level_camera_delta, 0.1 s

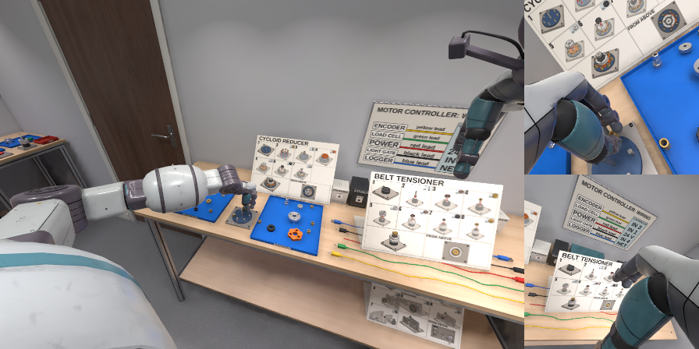R 402 183 366, 0 100 0, 66 0 75, 119, tips 21 -13 152, 30 130 154, 6 130 155. L -62 611 711, 1 100 3, -32 3 -95, 2, tips 21 -47 153, 34 -70 155, 9 -69 154. Camera 666, 0 53 85, 100 0 0

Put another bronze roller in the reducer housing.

R500500500 L500504500500500500498t500493498i499504499m500503499
